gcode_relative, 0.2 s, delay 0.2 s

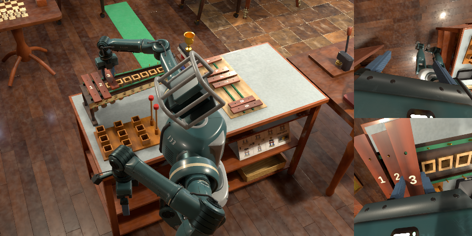R 412 -622 236, 0 0 -100, -92 -38 0, 39. L 292 297 459, 0 0 -100, 0 -100 0, 110. Base. Camera 207 1032 1577, -7 -70 -71, -100 8 2

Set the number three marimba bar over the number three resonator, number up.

T1 G91 G1 X0.0 Y-0.1 Z-0.9 A0.0 B0.0 C0.0 S29.4
